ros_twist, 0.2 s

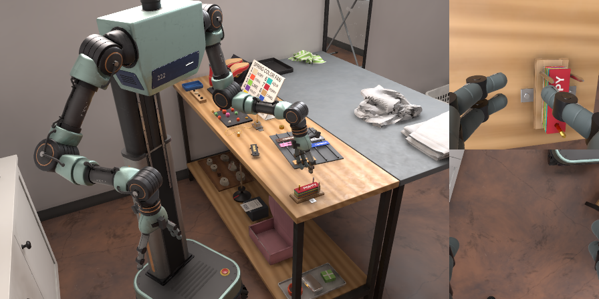R 346 -385 146, 0 0 -100, 0 100 0, 126, tips 0 -75 146, 12 74 147, -12 74 147. L 475 293 87, 21 4 -98, 83 -53 16, 33, tips 0 26 145, 12 -25 147, -12 -24 146. Base. Camera 1056 -907 976, -55 66 -51, 79 60 -7

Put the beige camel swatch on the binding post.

right_twist: {linear: {x: -0.001, y: 0.002, z: 0.001}, angular: {x: 0.00, y: 0.00, z: 0.00}}
right_gripper: {position: 0.126}
right_thumb: {thumb_x: 0.000, thumb_y: 0.000, thumb_z: 0.000}
right_index: {index_x: 0.000, index_y: 0.000, index_z: 0.000}
right_middle: {middle_x: 0.000, middle_y: 0.000, middle_z: 0.000}
left_twist: {linear: {x: -0.115, y: 0.199, z: -0.036}, angular: {x: 0.32, y: -0.53, z: -0.15}}
left_gripper: {position: 0.034}
left_thumb: {thumb_x: 0.000, thumb_y: 0.000, thumb_z: 0.000}
left_index: {index_x: 0.000, index_y: 0.000, index_z: 0.000}
left_middle: {middle_x: 0.000, middle_y: 0.000, middle_z: 0.000}
cmd_vel: {linear: {x: 0.000, y: 0.000}, angular: {z: 0.00}}
